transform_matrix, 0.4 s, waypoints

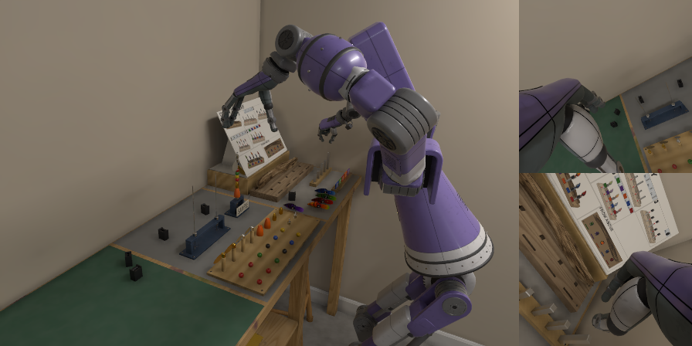R 368 -538 189, 5 -43 -90, 100 -2 6, 11, tips 15 28 125, 15 65 125, 6 43 75, -10 40 66. L 433 299 463, 0 0 -100, -100 0 0, 96, tips 15 12 123, 21 -106 124, 4 -106 125, -13 -107 122. Base. Camera 118 1155 711, 30 -88 -38, -94 -33 3
right matrix: 0.039 0.998 0.045 0.368 0.904 -0.016 -0.426 -0.538 -0.425 0.058 -0.903 0.189; gripper: 0.011; thumb: 0.015 0.028 0.125; index: 0.015 0.065 0.125; middle: 0.006 0.043 0.075; ring: -0.010 0.040 0.066
left matrix: 0.000 -1.000 0.002 0.433 -1.000 0.000 -0.001 0.299 0.001 -0.002 -1.000 0.463; gripper: 0.096; thumb: 0.015 0.012 0.123; index: 0.021 -0.106 0.124; middle: 0.004 -0.106 0.125; ring: -0.013 -0.107 0.122
base: 0.000 0.000 0.000

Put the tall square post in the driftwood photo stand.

right matrix: 0.130 0.990 -0.048 0.349 0.930 -0.139 -0.340 -0.532 -0.343 -0.001 -0.939 0.189; index: 0.015 0.065 0.126
